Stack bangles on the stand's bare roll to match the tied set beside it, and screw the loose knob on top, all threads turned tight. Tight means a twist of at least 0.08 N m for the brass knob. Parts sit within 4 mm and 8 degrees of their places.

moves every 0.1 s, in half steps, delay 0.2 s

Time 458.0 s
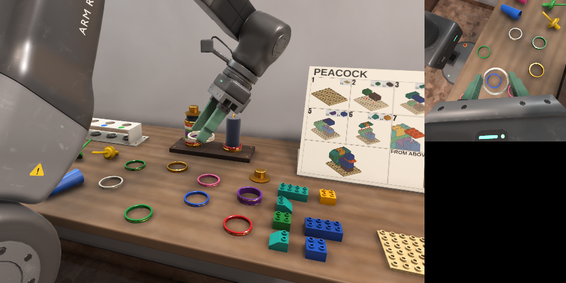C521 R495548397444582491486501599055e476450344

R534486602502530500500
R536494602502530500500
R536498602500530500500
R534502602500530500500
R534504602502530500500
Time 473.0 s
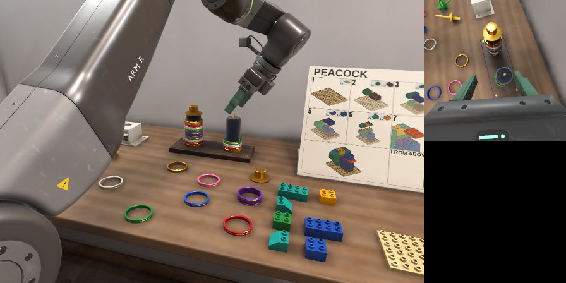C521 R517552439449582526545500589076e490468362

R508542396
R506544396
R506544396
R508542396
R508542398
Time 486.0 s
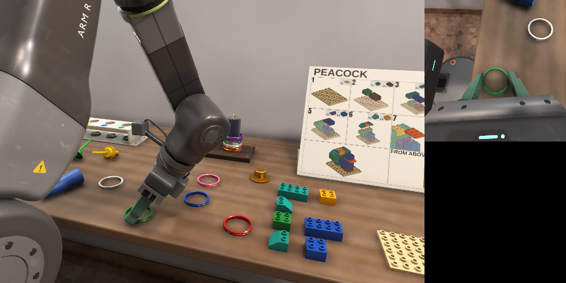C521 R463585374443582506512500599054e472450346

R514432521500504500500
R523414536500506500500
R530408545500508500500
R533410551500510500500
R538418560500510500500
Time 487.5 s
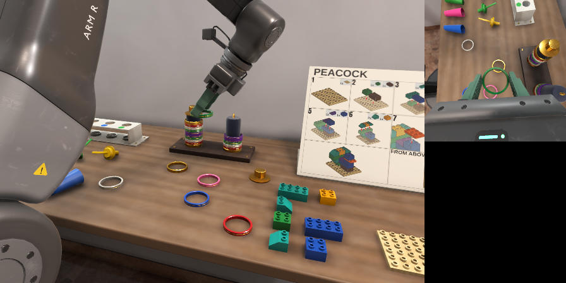C521 R498545427446582519534501594054e477453349

R560504588502510498500
R558510588502510498500
R554516584502510500500
R540526562502510500500
R525526537502508500500
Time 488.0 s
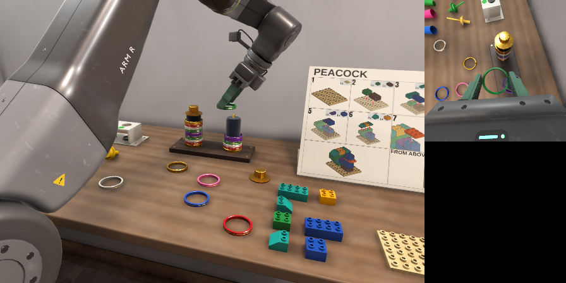C521 R512547449448582523541501591054e488470366

R509516515
R502504504
hold
R498498498
hold
hold
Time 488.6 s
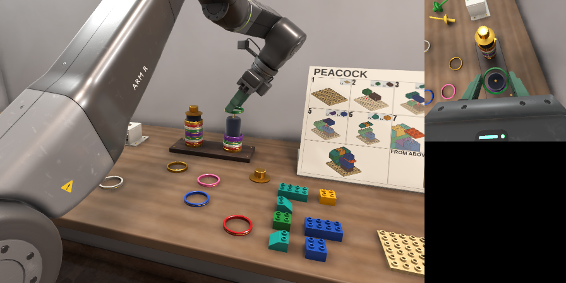C521 R516551454448582526545500590054e490475369

hold
R496498498
hold
R498498498
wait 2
R498512498
R500526498
R500540498
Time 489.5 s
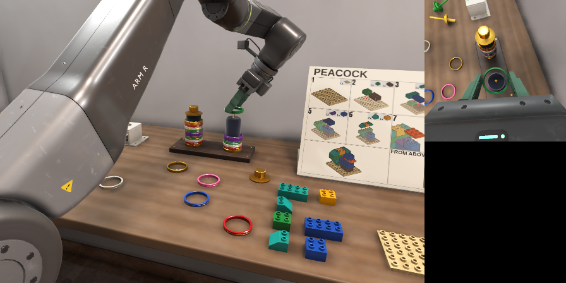C521 R516552454448582526545500590054e490475369

R498546498
R498550500
R498552500
R498542498
R498526498
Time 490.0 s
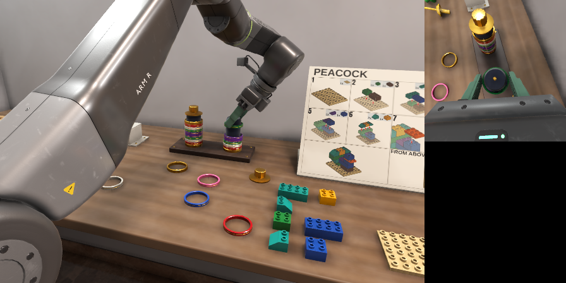C521 R516565454448582526545500590054e492479372

R498512498
hold
hold
R498500498498500500514
hold
hold
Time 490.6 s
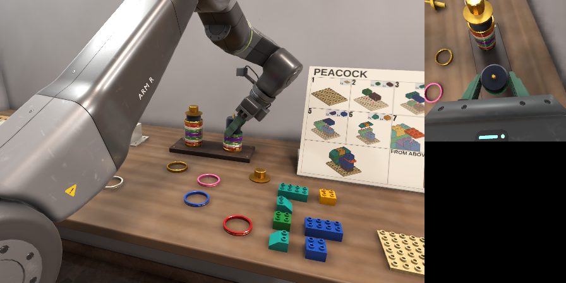C521 R516569454448582526545500590054e493481373

hold
hold
hold
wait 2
R498476500502500498508
R498450500
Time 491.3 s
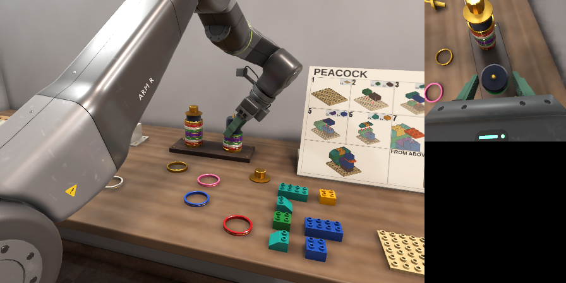C521 R516569454448582525545501590068e493481373

R498418498500500500500
R494402495
R472414481
R443438464
R419466450
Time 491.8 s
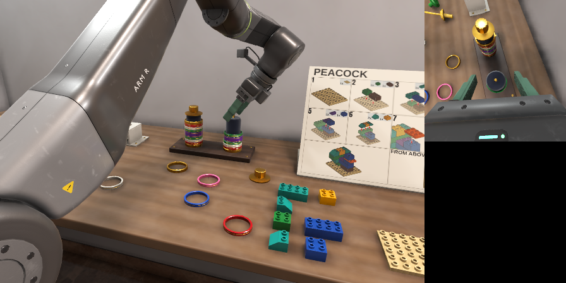C521 R514550453449582526545500589076e488472368

R407484443
R404494438
R404496438
R404500438
R404506438
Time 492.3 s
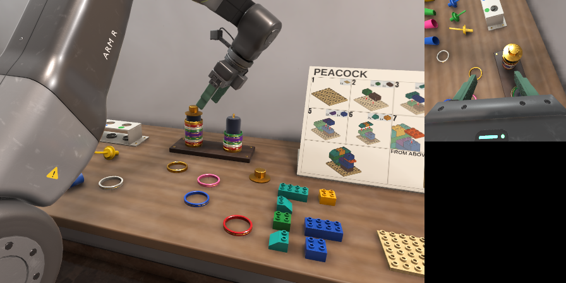C521 R493545439449582526545500589076e474455353

R404514438
R405522440
R409532443
R413540443
R417552444
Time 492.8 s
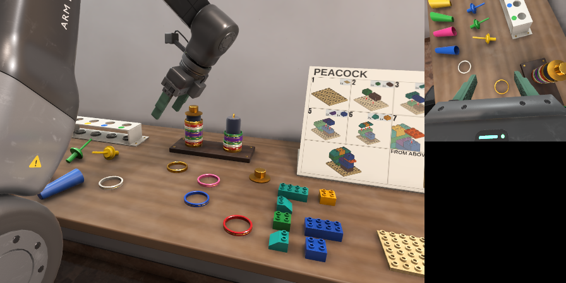C521 R465550422449582526545500589076e461446340

R419560448
R426566453
R434568455
R449560465
R464544476
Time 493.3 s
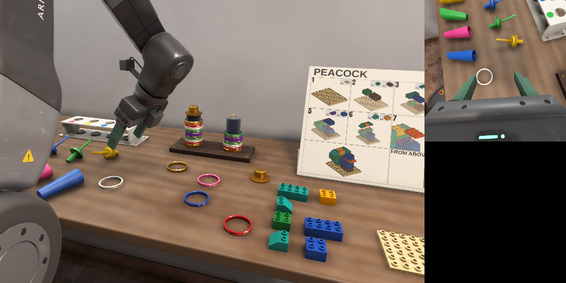C521 R446565410449582526545500590076e455445339

R483522486
R495506493
hold
hold
hold
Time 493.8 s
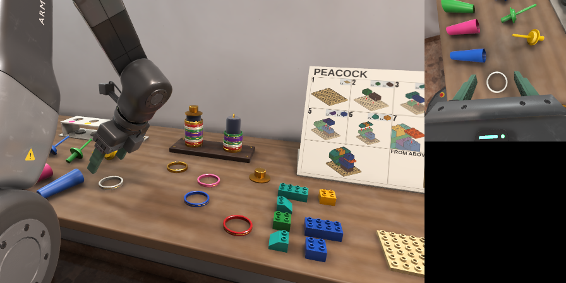C521 R439573405448582525544500590076e454446342

hold
R502498500
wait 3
R500514498
R500528498
R500542500
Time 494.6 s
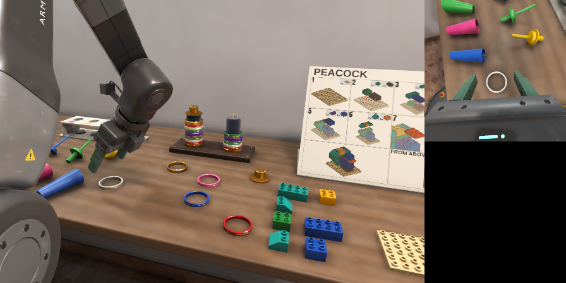C521 R440575405448582525544500590076e454446344

R500546500
R500542498
R500528498
R500512498
hold
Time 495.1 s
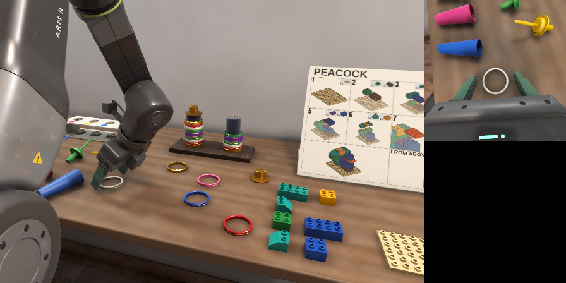C521 R440585406448582525544500590076e456452353

hold
R500498498500502500474
hold
hold
hold
hold
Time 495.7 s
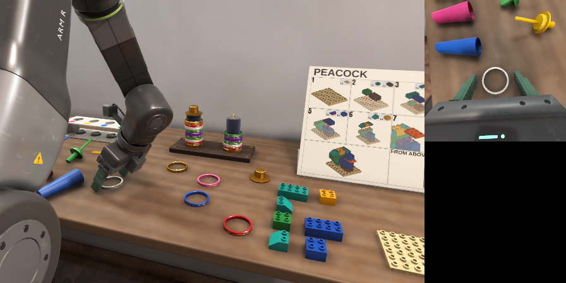C521 R440585405449582526545500589071e456452353

hold
hold
R500500498500500500495
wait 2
R502480500
R506458503
R519432512
R534416519
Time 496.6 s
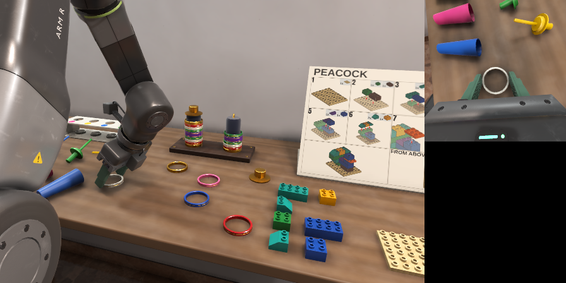C521 R440581406449582526545500589055e455450350

R544410524
R547410529
R555418536
R563426538
R572440545
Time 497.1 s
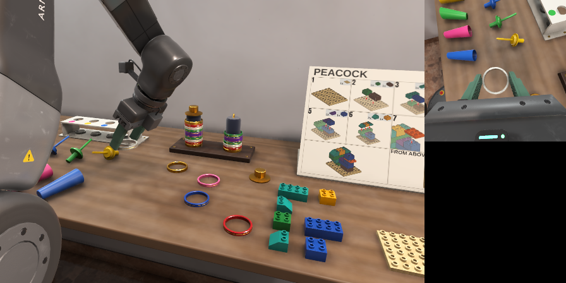C521 R454556414449582526545500589055e457444337

R578452548
R583464552
R587474555
R587484555
R587490555
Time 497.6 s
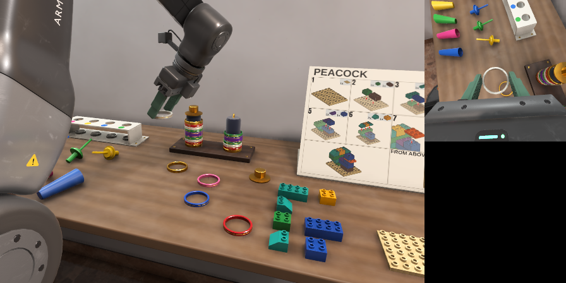C521 R473546427449582525545501589055e465448343

R589494555
R589498555
R587502555
R587506555
R587512553502500498500
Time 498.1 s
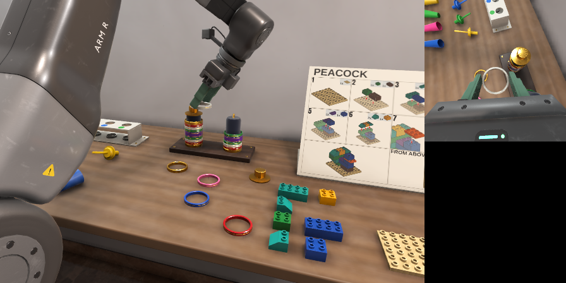C521 R497545442448582525545501589055e478459357

R579518550
R559524536
R534526521500500500500
R515514508
hold
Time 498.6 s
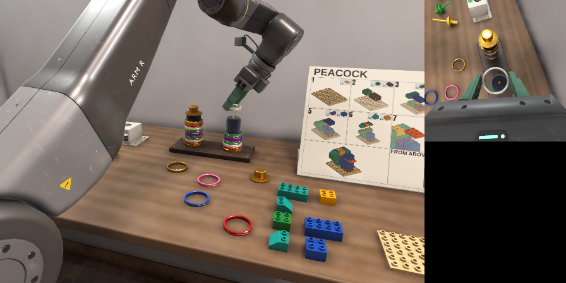C521 R515551454449582525545501589055e490474369

R498498498
hold
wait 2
R496498500
hold
hold
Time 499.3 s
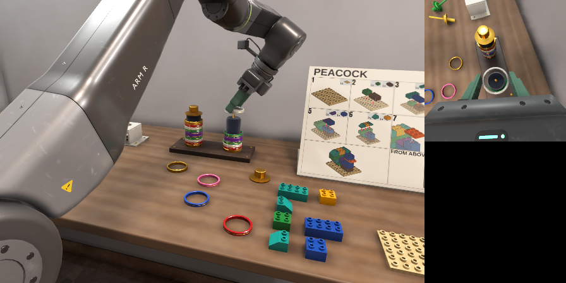C521 R516551454449582525545500589055e490475369

hold
R498518498
R498538498
R500554498
R500556498
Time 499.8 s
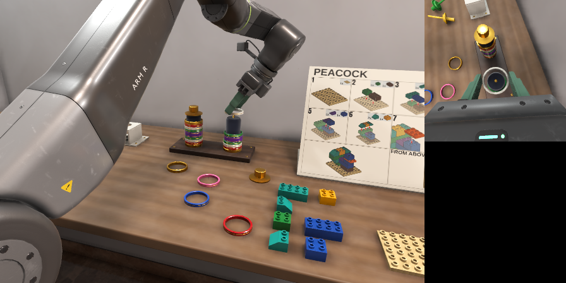C521 R516555454449582525545500589055e491476370

R498550498
R498538498
R498520498
hold
hold
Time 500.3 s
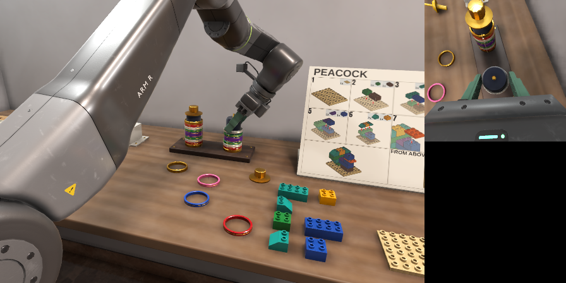C521 R516567454449582525545500589055e492480373

R498500500500500500514
hold
hold
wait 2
R498498498
hold
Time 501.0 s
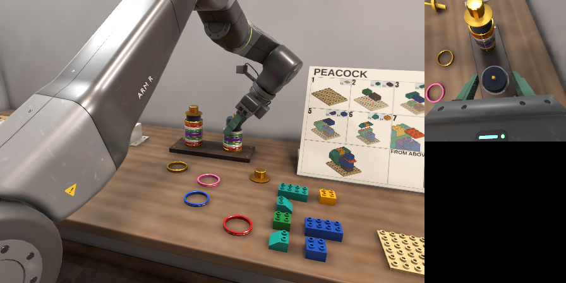C521 R516567454449582525545500589069e492480373

hold
R515486491500500500507
R530470483
R541446472
R540432460
R521444432
R495470407
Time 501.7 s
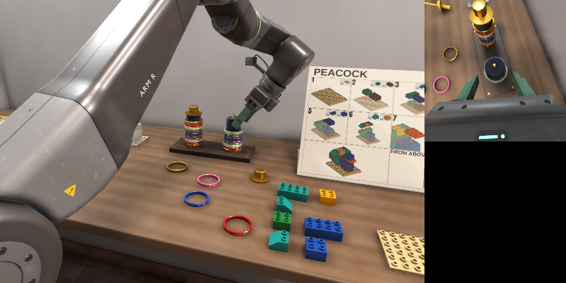C521 R524557449449582526545500589076e495476368

R481486392
R481494390
R481498390
R481500392
R481504392
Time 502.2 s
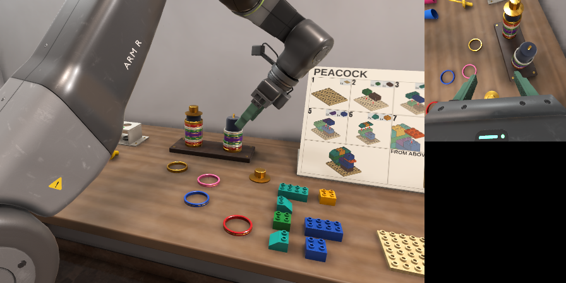C521 R521554421449582526545500589076e491460351

R483510390
R483518392
R480526396
R482536398
R484542400
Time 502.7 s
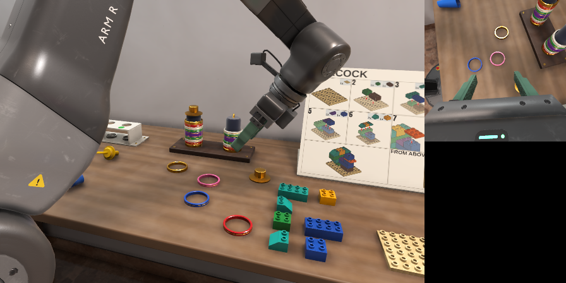C521 R517558393449582526545500589076e487451336

R483550406
R484554414
R489548433
R491536453
R494518477
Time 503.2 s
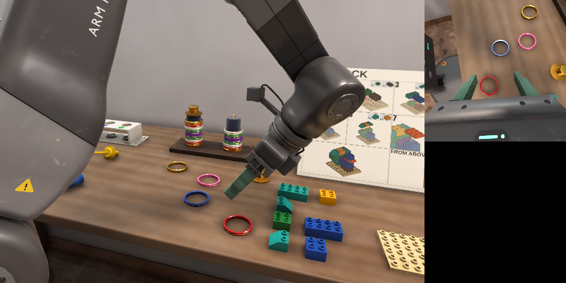C521 R513571369448582526545500589076e490450330

R497506494500500498500
hold
hold
hold
hold
R498512498
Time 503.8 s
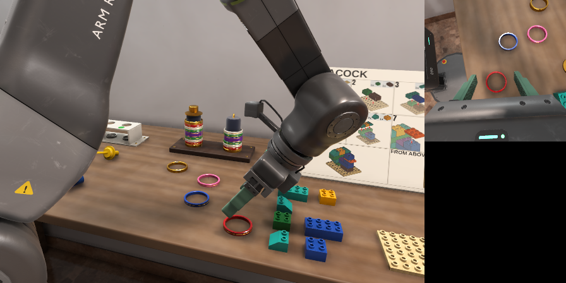C521 R512573366449582526545500589076e491450330

R498526498
R498542498
R498548500
R498540500
R498526500
R498514498
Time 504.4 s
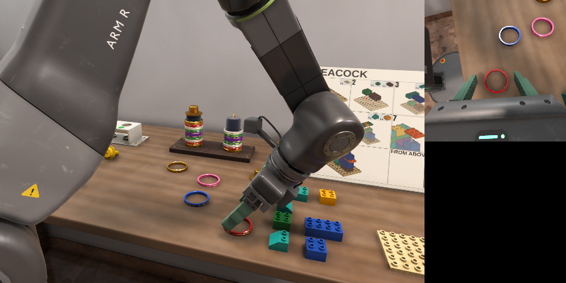C521 R512583366449582526545500589076e497455334

hold
hold
R496498500500500500475
hold
hold
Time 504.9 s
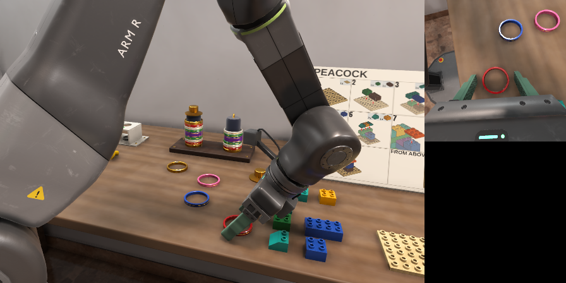C521 R512585366449582526545500589076e499456335

hold
hold
hold
R498498498500500500494
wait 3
R500480502
R499458508
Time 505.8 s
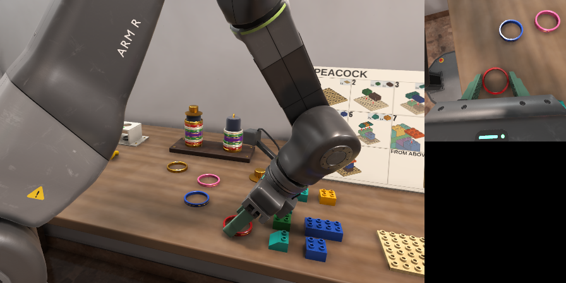C521 R512585366449582526545500589055e499456335

R500434522
R498420538
R499410550
R501410554
R502418562
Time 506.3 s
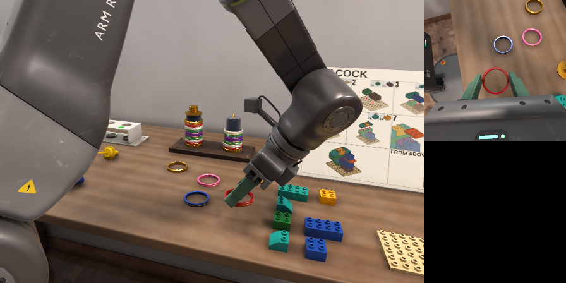C521 R513568373449582525545500589055e488449331

R501426570
R502438581
R501450589
R503464597
R502474601
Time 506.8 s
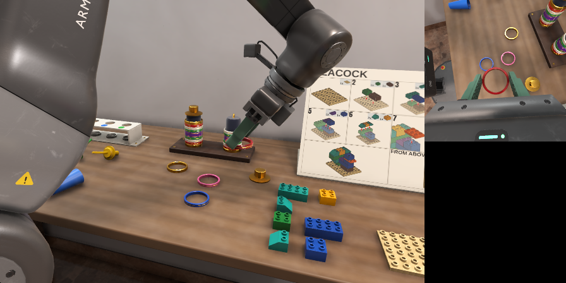C521 R514549394449582525545500589055e482448333

R502482603
R502488603
R502494601502500500500
R502498601
R504502603
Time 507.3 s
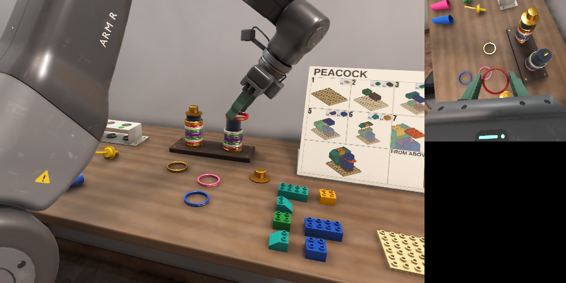C521 R514545421449582525545501589055e485455347

R504504603
R502510599
R501518591
R501524568
R500524540
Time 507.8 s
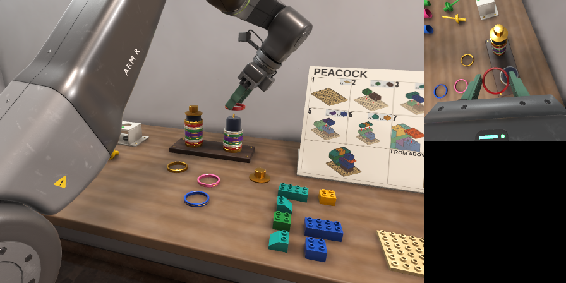C521 R515548448448582525545501590055e489470365

R500514516
R500504504
hold
hold
R498516498
R498534498
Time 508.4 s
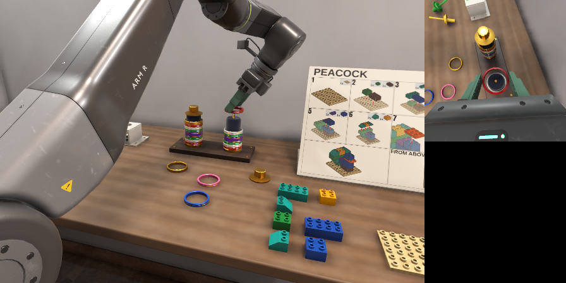C521 R516551454449582526545500589055e490474369

R498548498
R500550498
R500542498
R498532498
R498516498
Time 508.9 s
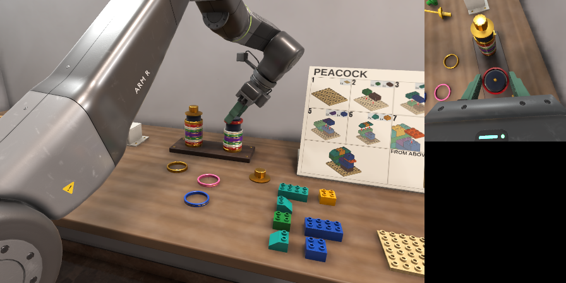C521 R516562454448582526545500589055e492478372

hold
hold
R498500500500500500513
hold
hold
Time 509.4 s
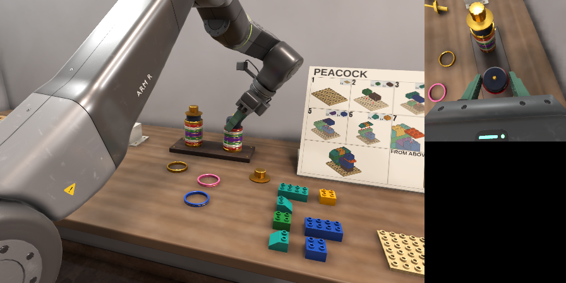C521 R516565454449582526545500589055e492479372

hold
hold
hold
hold
hold
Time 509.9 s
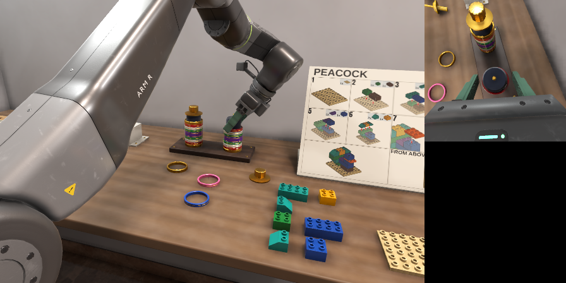C521 R516565454448582526545500589069e492479372

R502478496500500498507
R505456494
R507430493500500500500
R499418490
R467434473
R430464457
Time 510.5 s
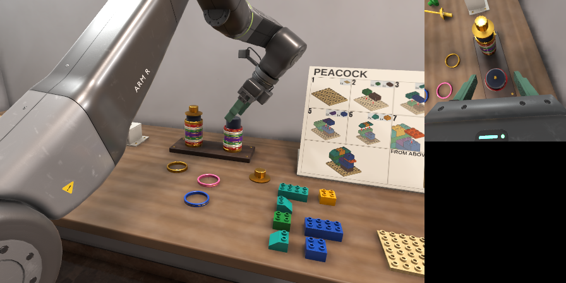C521 R517552453449582526545500589076e491474369

R413486447
R411498445
R413516447
R419534450
R426552455
